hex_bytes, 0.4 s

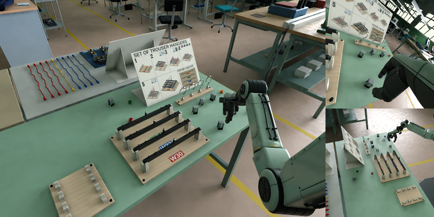R 311 613 701, 0 100 0, 5 0 100, 21, tips 19 28 149, 20 84 150, 8 53 90, -14 49 80. Base. Camera 709, 1 63 77, 100 -2 0

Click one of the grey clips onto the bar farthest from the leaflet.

8718A89838008017C8E1F7FE8448067FF7C57FB800800800800800800800800800
